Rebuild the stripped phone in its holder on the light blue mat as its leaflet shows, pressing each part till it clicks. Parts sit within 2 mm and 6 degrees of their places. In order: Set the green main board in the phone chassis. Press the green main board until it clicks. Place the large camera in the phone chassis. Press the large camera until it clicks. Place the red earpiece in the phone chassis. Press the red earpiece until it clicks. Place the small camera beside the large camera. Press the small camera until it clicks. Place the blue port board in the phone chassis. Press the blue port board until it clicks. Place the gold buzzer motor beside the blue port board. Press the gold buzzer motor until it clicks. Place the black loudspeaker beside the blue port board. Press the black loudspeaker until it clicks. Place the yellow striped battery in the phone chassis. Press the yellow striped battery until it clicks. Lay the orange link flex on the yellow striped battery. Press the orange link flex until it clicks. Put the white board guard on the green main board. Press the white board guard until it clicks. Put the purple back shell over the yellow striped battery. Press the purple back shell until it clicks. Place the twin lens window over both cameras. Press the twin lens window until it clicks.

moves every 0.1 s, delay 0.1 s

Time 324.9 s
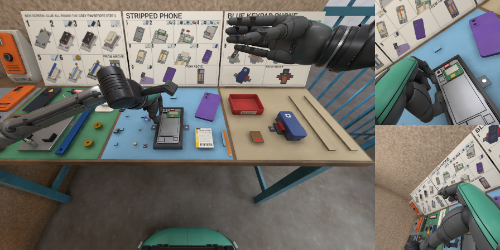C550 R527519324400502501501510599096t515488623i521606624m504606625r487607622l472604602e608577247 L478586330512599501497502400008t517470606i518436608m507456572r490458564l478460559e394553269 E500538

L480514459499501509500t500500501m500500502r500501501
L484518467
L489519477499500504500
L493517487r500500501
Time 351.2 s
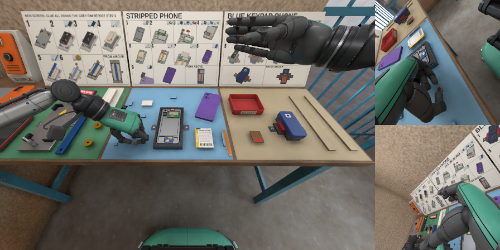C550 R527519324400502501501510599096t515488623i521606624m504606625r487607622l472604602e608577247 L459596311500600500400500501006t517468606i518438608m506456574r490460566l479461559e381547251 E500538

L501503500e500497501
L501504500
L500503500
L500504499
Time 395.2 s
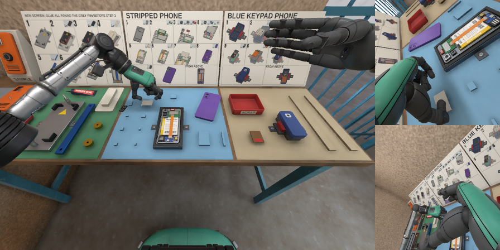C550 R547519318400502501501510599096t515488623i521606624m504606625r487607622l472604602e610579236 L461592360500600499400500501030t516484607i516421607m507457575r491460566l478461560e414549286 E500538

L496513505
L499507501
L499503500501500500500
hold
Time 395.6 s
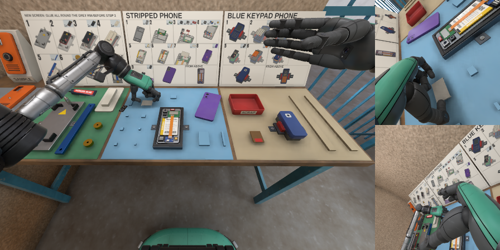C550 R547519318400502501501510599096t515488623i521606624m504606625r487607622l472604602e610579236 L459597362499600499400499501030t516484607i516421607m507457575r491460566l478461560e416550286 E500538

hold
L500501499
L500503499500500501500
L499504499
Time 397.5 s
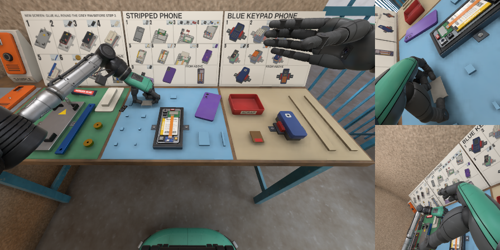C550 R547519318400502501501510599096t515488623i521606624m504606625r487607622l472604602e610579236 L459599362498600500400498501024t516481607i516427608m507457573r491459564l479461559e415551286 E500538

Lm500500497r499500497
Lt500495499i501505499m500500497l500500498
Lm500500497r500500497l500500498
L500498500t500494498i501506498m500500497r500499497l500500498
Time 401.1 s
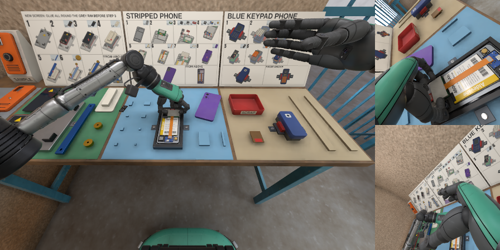C550 R547519318400502501501510599096t515488623i521606624m504606625r487607622l472604602e610579236 L489594342499600501400499501025t516481607i517426608m507455562r490457556l478459551e412555283 E500538

L500495499t500503501i499496500m500501504r500500503l500501501
L500494500m500502507r500501504l501502505
L500495500t501501500m500501508r500502507
Lm500500506
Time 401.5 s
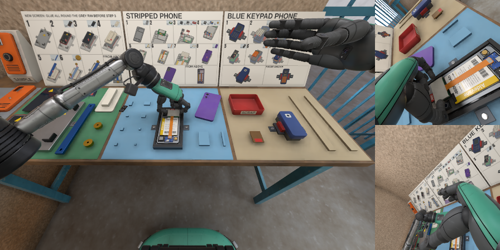C550 R547519318400502501501510599096t515488623i521606624m504606625r487607622l472604602e610579236 L489593342499600501400499501030t515484607i516422608m507456566r490458559l478460553e411554283 E500538

Lm500500505r500499503l500500502
Lr500500502l500500502
Lr500500502
Lt500498499i500503500r500501502l501500502
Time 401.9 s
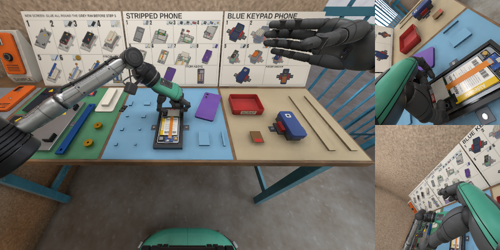C550 R547519318400502501501510599096t515488623i521606624m504606625r487607622l472604602e610579236 L489592342499600501400499501030t516484607i516422608m507457574r490459565l478461558e411554283 E500538

L499499500t501496499i501505500
L498499501t501496499
Lt501495500i501505500l500500501
Li500505500
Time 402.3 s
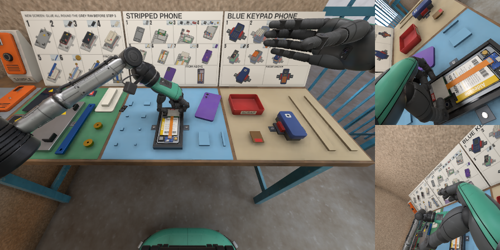C550 R547519318400502501501510599096t515488623i521606624m504606625r487607622l472604602e610579236 L489592342499600501400499501024t516480606i517426608m507457574r490460566l479461559e411554283 E500538

L500500500
L500501500
L500504500t500499500
L500506500t500503500
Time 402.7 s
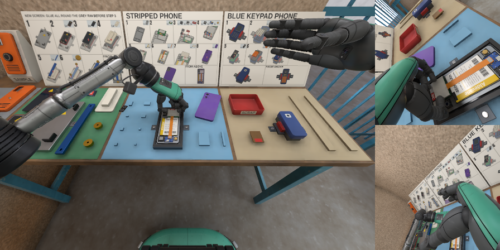C550 R547519318400502501501510599096t515488623i521606624m504606625r487607622l472604602e610579236 L489593343499600501400499501018t517477607i517431608m507457574r490460566l479461560e411554283 E500538

L500507500t500500499i501503499m500500499r500500499l500500499
L500508500t500498500i500499500m500500501r501500500l501500500
L499509499t500498500i500501500
L499511499t500496500i500503500m500500498r500500499l500500499
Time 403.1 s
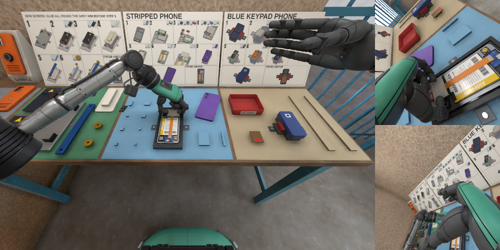C550 R547519318400502501501510599096t515488623i521606624m504606625r487607622l472604602e610579237 L489594343500600501400500501018t516477606i517431606m507457574r491460566l479461559e412555283 E500538

Lt501495499i501505499r499500497l500500497
L499511500m500500497
Lm500500497r500500497l501499497
Lt501498501i500500501m500500497r500500497
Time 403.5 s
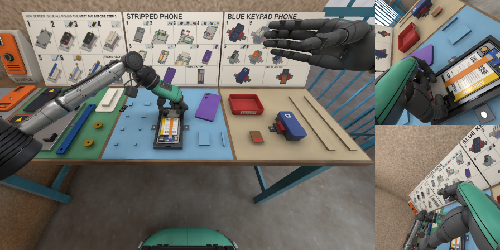C550 R547519318400502501501510599096t515488623i521606624m504606625r487607622l472604602e610579237 L489595343500600501400500501013t517474604i518435605m507457571r490460563l479460556e412555283 E500538

L500508499t500500502i499499502l500500498
L500503499t500502502i499498502m499500500r500499500l501500500
L500498499t500504502i499496502m500500503r500500502l501501502
L500493499t500505502i499494502m500500505l500502503
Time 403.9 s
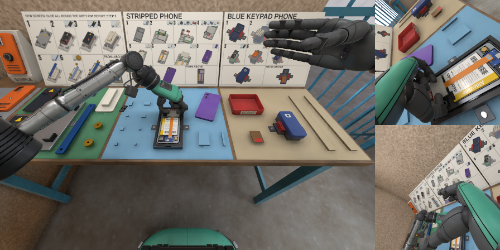C550 R547519318400502501501510599096t515488623i521606624m504606625r487607622l472604602e610579236 L489594342499600501400499501014t517474605i518433606m506457570r490459562l479460556e412555283 E500538

R500499500 L499489500i499495502r500500502l500501503
L499491500r500500502
Lr500500502
Lr500500502l500500501
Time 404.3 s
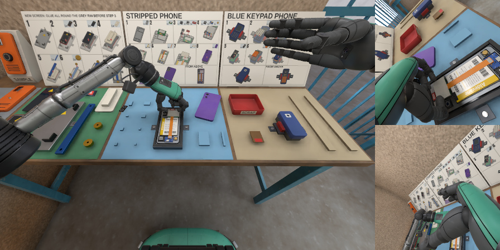C550 R547519318400502501501510599096t515488623i521606624m504606625r487607622l472604602e610579237 L488591343499600501400499501020t517477606i517429608m506457574r490460564l479461558e411554283 E500538

hold
L501499500t500503500i500497500
L503495500t499508502i499492501
L506491502501501500500t498513510i498487510
L513489505503503499500t499514515i499484517
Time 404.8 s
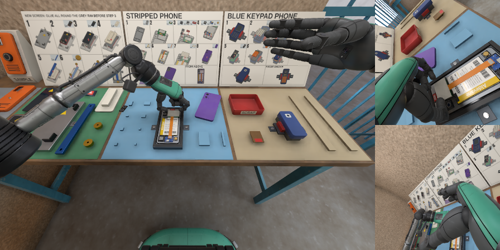C550 R547519318400502501501510599096t515488623i521606624m504606625r487607622l472604602e610579236 L489590343499600501400499501028t516483608i516423609m506457574r490460566l479462559e412554283 E500538

L519490508506505499500t500516514i500487514
L526492509510506498500t500512508e514495509
L529494511512508498500t501507503i500495501
L529496511513509497500t500503501
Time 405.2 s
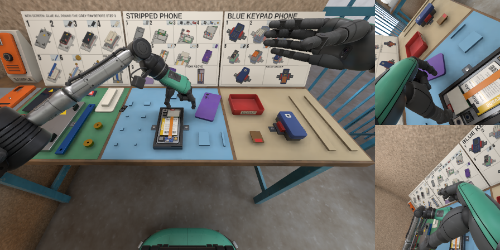C550 R547519318400502501501510599096t515488623i521606624m504606625r487607622l472604602e610579236 L498586346502599511400501509055t515501624i515407626m506457574r490460566l479462559e417552286 E500538

L529499510513509497500
L528501510514509497500t499501500
L528502511514509497500
L529504511514509497500
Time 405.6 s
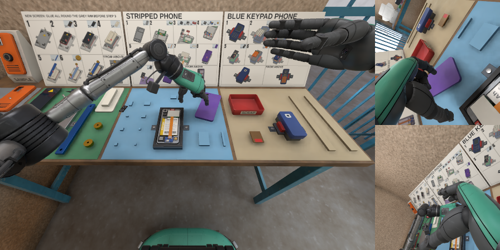C550 R547519318400502501501510599096t515488623i521606624m504606625r487607622l472604602e610579236 L510586352508596528403501522058t515503625i515404625m506457574r490460566l479462559e424553289 E500538

L528506511513508498500
L526509509510507498500
L521511508508505498500
L514511505
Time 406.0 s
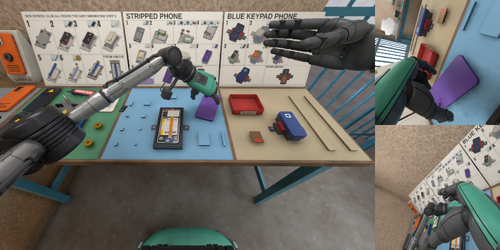C550 R547519318400502501501510599096t515488623i521606624m504606625r487607622l472604602e610579236 L521589356515590542406500533058t515503625i515403625m506457574r490460566l479462559e432554291 E500538

L507509503502501500500
L503505501
L501502500
hold
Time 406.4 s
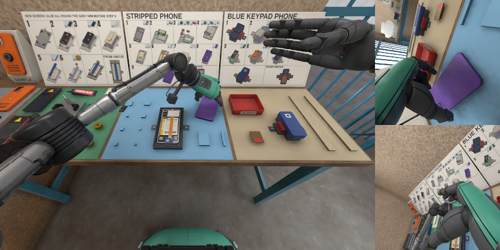C550 R547519318400502501501510599096t515488623i521606624m504606625r487607622l472604602e610579236 L525592358516588544406499535058t515503625i515403625m506457574r490460566l479462559e435556291 E500538

hold
L500503500
L500507500
L500509500500500499500
L500508500
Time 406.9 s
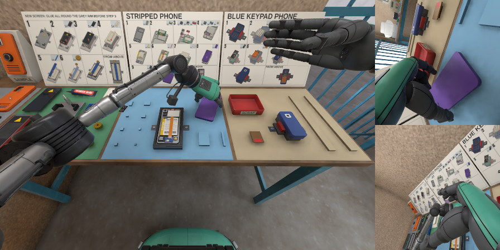C550 R547519318400502501501510599096t515488623i521606624m504606625r487607622l472604602e610579236 L525594358516588544406499535058t515503625i515403625m506457574r490460566l479462559e436557290 E500538

L500505500
L500502500
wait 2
L500501500t500496500i500505500
L500502500
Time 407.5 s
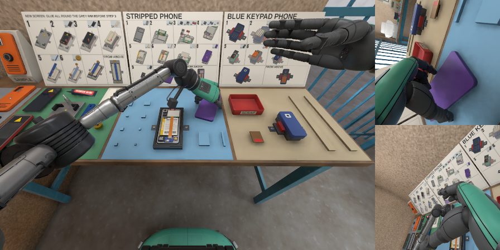C550 R547519318400502501501510599096t515488623i521606624m504606625r487607622l472604602e610579237 L525596358516588544406500535058t515503625i515403625m506457574r490460566l479462559e436558290 E500538

Li500505500
L500501500500500500500t501495500i500505496
Li500505495
Lt501495499i500505492
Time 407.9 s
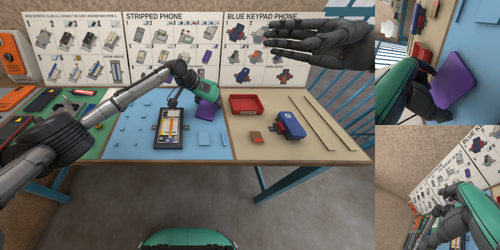C550 R547519318400502501501510599096t515488623i521606624m504606625r487607622l472604602e610579237 L525596358516588545406500535053t513501624i515410624m506457574r490460566l479462559e436558290 E500538

Lt501496501i500502502
L500497500t502491502i501505504m500500498r500500499l500499499
L499493499t502490502i501508504m500500497r500500497l501500497e496495502
L495486496i501509501m500500497l501499497
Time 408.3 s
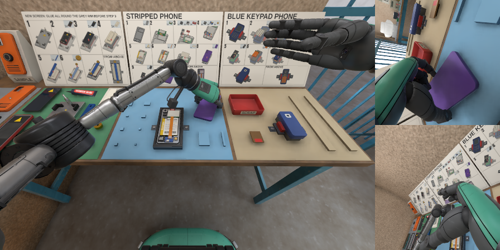C550 R547519318400502501501510599096t515488623i521606624m504606625r487607622l472604602e610579237 L524595358516588545406499535050t514499625i515412623m506457573r490460565l479461559e435557290 E500538

L490480492500499500500t499492500i500509500m500500497r500500497
L481477485500496500500m500500497r500500497l501500498
L473478479500493500500m500500497l500500498
L466482474500491500500m500500497r500500497l500500498
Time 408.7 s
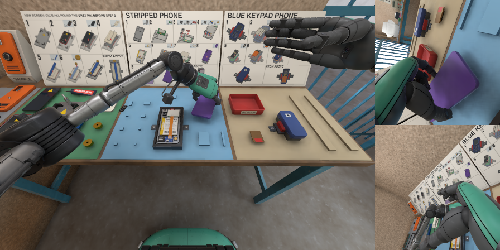C550 R547519318400502501501510599096t515488623i521606624m504606625r487607622l472604602e610579236 L520588354515588545405500532049t514499625i515412624m506457569r490460562l479461556e429555289 E500538

L463487471500489500500
L461492469499488500500t501492501m500500497r500499497l500499498
L460496468499488500500
L462501469499489501500e459495471
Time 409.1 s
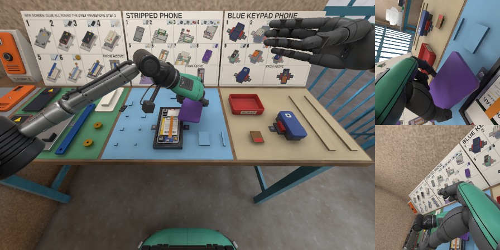C550 R547519318400502501501510599096t515488623i521606624m504606625r487607622l472604602e610579236 L506582343509588547402500518050t514499624i515412623m506457566r490460559l479460553e410555282 E500538

L464505472499490501500i501508500m500499498r499499499l500499499
L471509477499492500500
L478511483499495500500
L487510490t499492501r500499499l500499499
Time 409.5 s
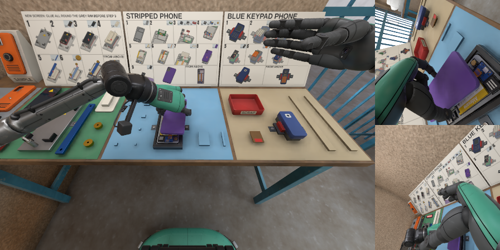C550 R547519318400502501501510599096t515488623i521606624m504606625r487607622l472604602e610579237 L491584332502588548400500504050t514499625i515413624m506456563r490458557l478459552e395554270 E500538

L493509495
hold
L499502499
hold
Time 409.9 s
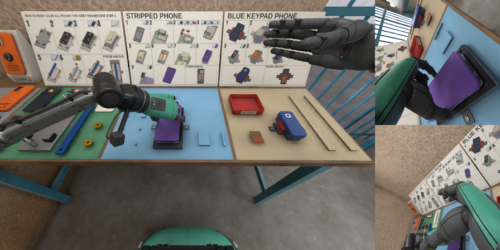C550 R547519318400502501501510599096t515488623i521606624m504606625r487607622l472604602e610579236 L487588329501588547400500502050t513499625i515413624m506456563r490458556l478458551e392554266 E500538

hold
L500502500500498501500
L501504501500497501500
L501504500
L500504500500499500500
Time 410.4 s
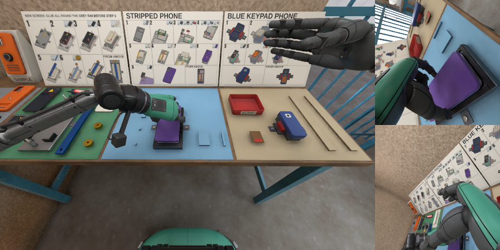C550 R547519318400502501501510599096t515488623i521606624m504606625r487607622l472604602e610579236 L487589329499588547400499500050t513499625i515413624m506456563r490458556l478458551e392554266 E500538

L500504500
L500504500t501491500m500499500r500499500
hold
L500501500
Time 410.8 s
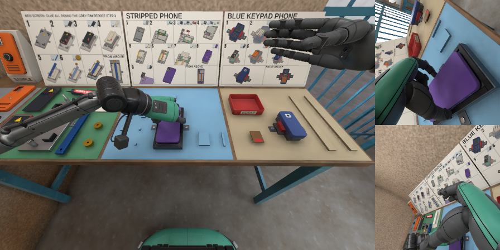C550 R547519318400502501501510599096t515488623i521606624m504606625r487607622l472604602e610579236 L487590329499588547400499499050t514499625i515413624m506455563r490457556l478458551e392555266 E500538

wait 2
Lt500496500i500504500
L499500500t499500500i501500500
Lt500501500i500499502
L500499500t500502500i500498502
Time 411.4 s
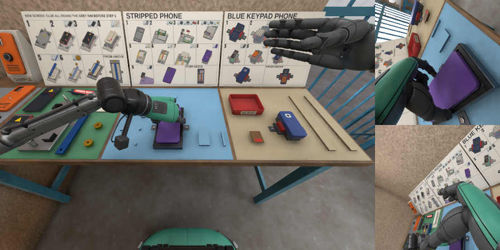C550 R547519318400502501501510599096t515488623i521606624m504606625r487607622l472604602e610579236 L487591329499588547400499500052t514500624i515412623m506455563r490457556l478458551e392555266 E500538

L500496500t500502500i500498502
L500493500t500503500i500498500
L500492500t501501500i500495500m500501505r500500503l500500502
L500492500m500501506r500502506l501502505
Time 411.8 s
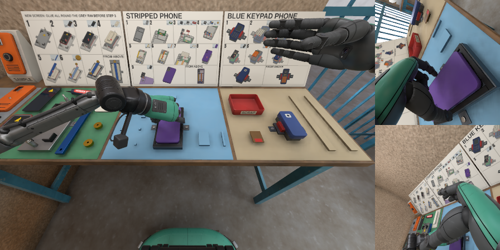C550 R547519318400502501501510599096t515488623i521606624m504606625r487607622l472604602e610579236 L487589329499588547400499500056t514503624i515409625m506455563r490457556l478458551e392554266 E500538

Lt501499500m500500506r500501503l501503505
Li500499500m500500506r500502505l501502505
Lm500501505r500501505l500500503
Ll500500502
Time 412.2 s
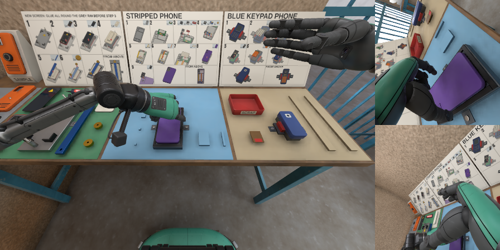C550 R547519318400502501501510599096t515488623i521606624m504606625r487607622l472604602e610579236 L487587329499588547400499499057t515502624i515404625m506456570r490459561l479461556e392554266 E500538

Lt500496500i500503500m500500502l500500502
L497500504t501493499i500508496m500500501
L495500507t501490493i500512489
L495500506t501487484i501512483
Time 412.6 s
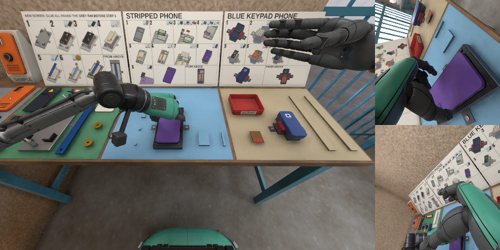C550 R547519318400502501501510599096t515488623i521606624m504606625r487607622l472604602e610579237 L486587330499588547400499499048t515497624i515412623m506456574r490459566l478461559e392554266 E500538

Lt500490485i501509487
Lt499496491i500503493
Lt499500499i499500500
L500501500t500497499i500503499m500500499r500500499l501500499
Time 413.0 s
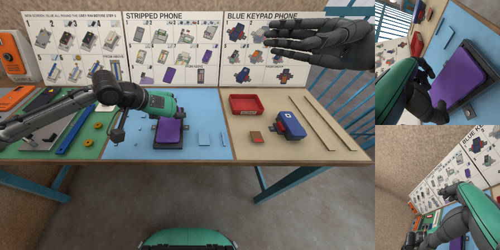C550 R547519318400502501501510599096t515488623i521606624m504606625r487607622l472604602e610579236 L485587331499588547400499500030t516485608i516422608m506456574r490459566l478461560e392554266 E500538

Lt500498498i500501499m499500500r500501500l501500500
L500501500t500499500i500501500m499500500
L501502499t500500499i500499500m500500501r500500501
L500503499
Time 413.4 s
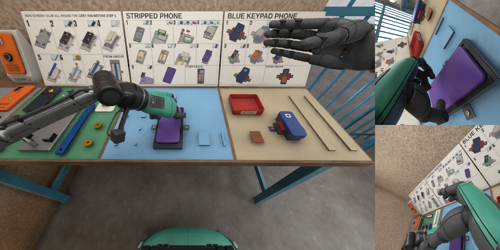C550 R547519318400502501501510599096t515488623i521606624m504606625r487607622l472604602e610579236 L485588332499588547400499499029t516483608i516423608m505456574r490460566l479461559e392554266 E500538

L500504500
L500503500
L500504500
L500507500
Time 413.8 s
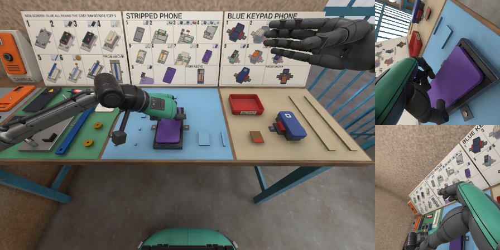C550 R547519318400502501501510599096t515488623i521606624m504606625r487607622l472604602e610579236 L486590331499588547400499499028t516483607i516423607m506456575r490460566l479461560e392555266 E500538

L500510500
L500508500
hold
L500504499
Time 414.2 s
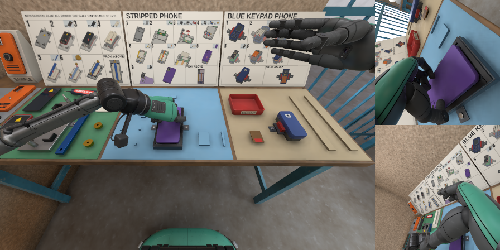C550 R547519318400502501501510599096t515488623i521606624m504606625r487607622l472604602e610579237 L486592332499588547400500499028t515483607i516423607m506456575r490460566l479461560e392556266 E500538

Lt501500500i500500501
hold
L500504499
L500506499
L500509499
L500511499t502500500
L500513499
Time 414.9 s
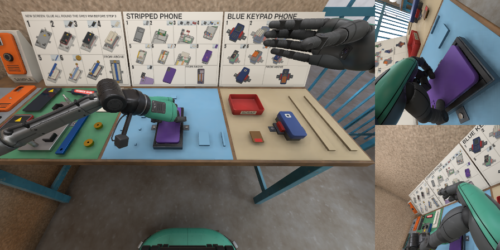C550 R547519318400502501501510599096t515488623i521606624m504606625r487607622l472604602e610579237 L486592332500588548400500499028t515483607i516423607m506456575r490460566l479461560e392556266 E500538

L500514499i500500502
Lt503500500
hold
hold
L500507500t503503501i499498503
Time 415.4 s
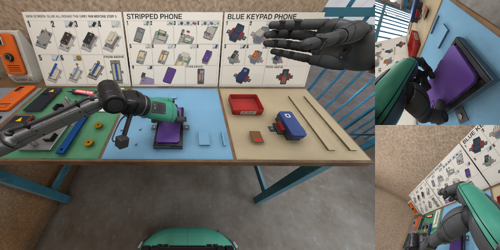C550 R547519319400502501501510599096t515488623i521606624m504606625r487607622l472604602e610579237 L486593332500588548400500499028t515483606i516423607m506456575r490460566l479461560e392556266 E500538

L500502499t503503502i499497504
L500496499
L499493500t503503502i499495503
L500493500t501501500
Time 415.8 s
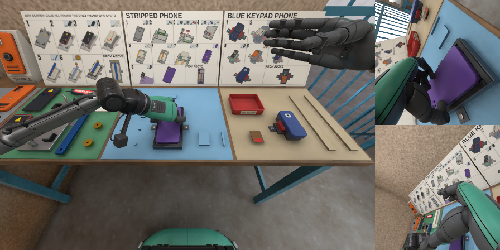C550 R547519318400502501501510599096t515488623i521606624m504606625r487607622l472604602e610579236 L486591331499588547400499500032t517485608i515421610m506456575r490460566l479461560e392555265 E500538

L500496500t498500499i500500498
Lt498499499
Li500502498
L500499500t500497499i501503499
L498494501m500500499
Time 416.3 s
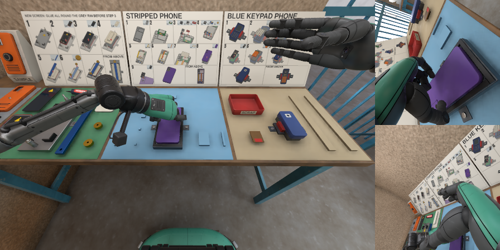C550 R547519318400502501501510599096t515488623i521606624m504606625r487607622l472604602e610579237 L486590331499588547400499500032t516485608i516421609m506456575r490460566l479461560e392555266 E500538

L494489503500499499500t500492499i501508499m500500497r500500498l500500498
L485486507498494498500t500497499i500502499m500500499r500500499l500501500
L476485511495487497500t500501500i500499500m500500501r500500501e490488494
L468487516493479495500r500500501l500500501
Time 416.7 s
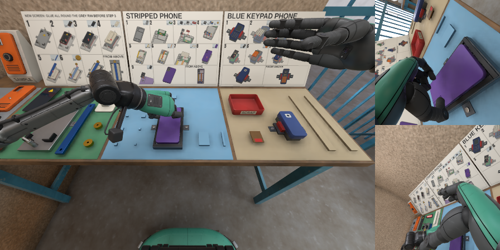C550 R547519318400502501501510599096t515488623i521606624m504606625r487607622l472604602e610579237 L483587333499589546400501496023t516479606i517427607m506456573r490460565l479461559e391553265 E500538

L464491519491473493500
L462495520490469492500
L462497520490468492500
L463500519490469493500
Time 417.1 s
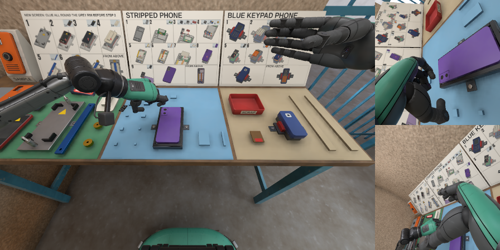C550 R547519318400502501501510599096t515488623i521606624m504606625r487607622l472604602e610579237 L468582339493594533408507461027t516482607i516424608m506456574r490460566l479461560e387549261 E500538

L463502519490469493500
L463506519490469492500
L463508519490469492500
L462513520490469492500
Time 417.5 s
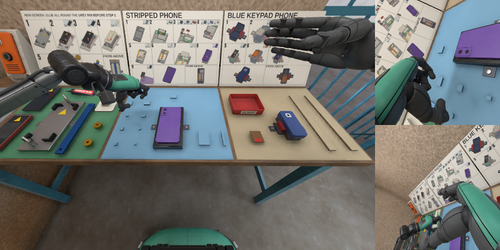C550 R547519318400502501501510599096t515488623i521606624m504606625r487607622l472604602e610579237 L451584348493599513439507421027t516483607i516424608m506456574r490460566l479461560e385549259 E500538

L462518520491472493500
L469523516494480495500
L478524511497489498500
L488521505499496500500
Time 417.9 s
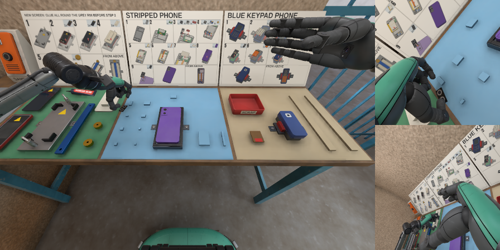C550 R547519318400502501501510599096t515488623i521606624m504606625r487607622l472604602e610579236 L438591354500600501469501405028t516483607i516424608m506456574r490460566l479461560e386550259 E500538

L495515502
L499508500e500499500
L500503500500500500500
hold
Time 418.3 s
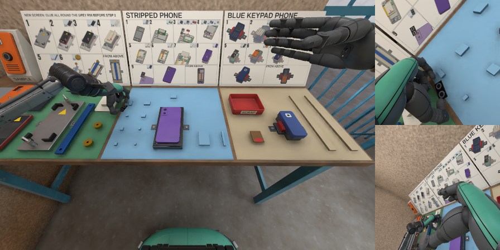C550 R547519318400502501501510599096t515488623i521606624m504606625r487607622l472604602e610579236 L435598355500600500472500404028t516483607i516424608m506456574r490460566l479461560e386551259 E500538

hold
L500502500
L500504500
L500505499
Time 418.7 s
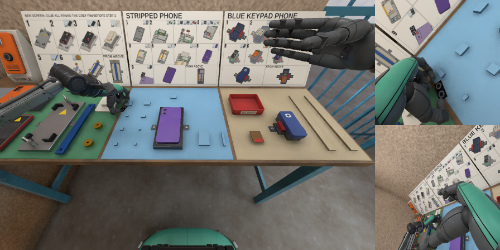C550 R547519318400502501501510599096t515488623i521606624m504606625r487607622l472604602e610579236 L435598356500600500472500404028t516483607i516424608m506456574r490460566l479461560e386551259 E500538

L500505499
L500504500
hold
L500502500
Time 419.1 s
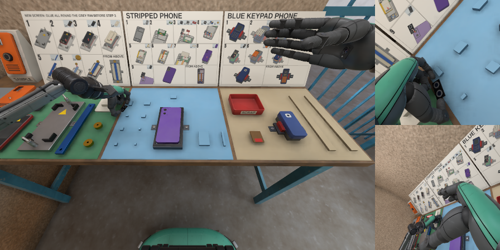C550 R547519318400502501501510599096t515488623i521606624m504606625r487607622l472604602e610579237 L435600356500600500472500404027t516483607i517424607m506456574r490460566l479461560e386552259 E500538

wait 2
Lt500495500i500504501
hold
L500501499i500505501
Li501505500
